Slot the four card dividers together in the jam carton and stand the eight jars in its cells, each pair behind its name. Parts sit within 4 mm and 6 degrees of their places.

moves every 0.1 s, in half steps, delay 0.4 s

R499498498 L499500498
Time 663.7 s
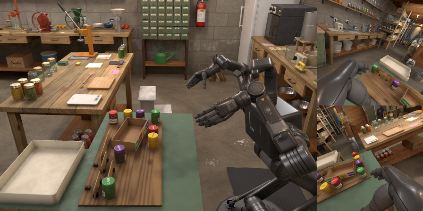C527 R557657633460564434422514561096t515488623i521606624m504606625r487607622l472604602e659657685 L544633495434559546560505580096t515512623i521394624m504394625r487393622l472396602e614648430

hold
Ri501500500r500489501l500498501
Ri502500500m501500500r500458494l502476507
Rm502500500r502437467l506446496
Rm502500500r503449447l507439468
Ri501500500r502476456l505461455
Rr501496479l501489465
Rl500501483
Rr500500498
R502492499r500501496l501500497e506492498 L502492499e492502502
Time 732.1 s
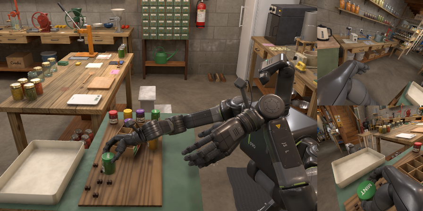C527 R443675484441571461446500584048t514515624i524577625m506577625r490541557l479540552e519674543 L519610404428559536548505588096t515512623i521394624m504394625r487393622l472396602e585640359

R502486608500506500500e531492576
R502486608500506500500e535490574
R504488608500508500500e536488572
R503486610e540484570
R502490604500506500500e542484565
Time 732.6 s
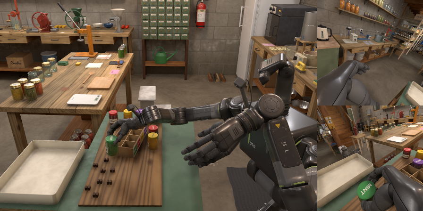C527 R444672513439571465451500587048t515515625i524577625m506577625r490542556l478542551e524673564 L519609405428559536548505588096t515512623i521394624m504394625r487393622l472396602e585640359

R502496593e540484557
R503510566500504500500e534492542
R503516540
R503512516
hold
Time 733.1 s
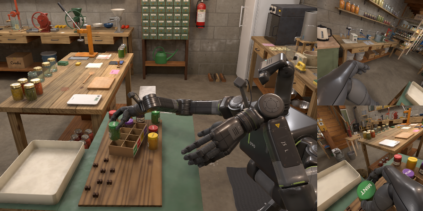C527 R443670542437571468456501590048t515515625i524577625m506577625r490542556l478542551e535669583 L519609405428559536548505588096t515512623i521394624m504394625r487393622l472396602e585640359

hold
hold
hold
hold
hold
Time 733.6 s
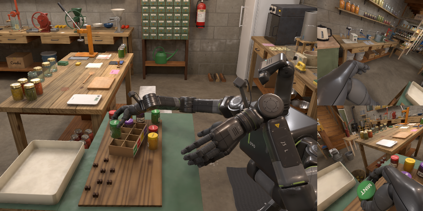C527 R443673550437571469457501590048t515515625i524577625m506577625r490542556l478542551e540668590 L518610405428559536548505588096t515512623i521394624m504394625r487393622l472396602e585640359

R505494496
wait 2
Rt505530493i498484497m499485496r500501500
hold
R504500500501500502500
R506510504
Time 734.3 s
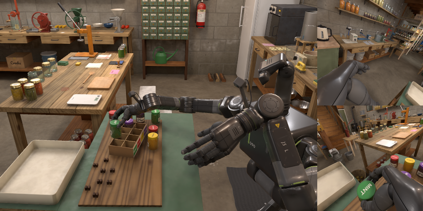C527 R444673549437571469457501590048t515515625i524577625m506577625r490542556l478542551e540668590 L519610405428559536548505588096t515512623i521394624m504394625r487393622l472396602e585640359

R506522504501500502500
R503534503501500502500
R503540501
R503542501t502530493
R504542498
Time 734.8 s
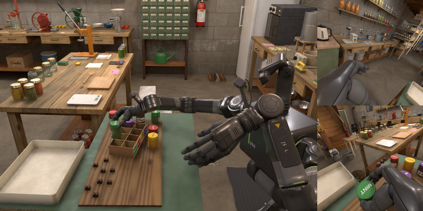C527 R444675550436571469457500590048t517514625i524577625m505577625r490543556l478542551e541669590 L519610405428559536548505588096t515512623i521394624m504394625r487393622l472396602e585640359

R504544498
R504544498
R502540499e508508503
R504532498e505504502
R504520500
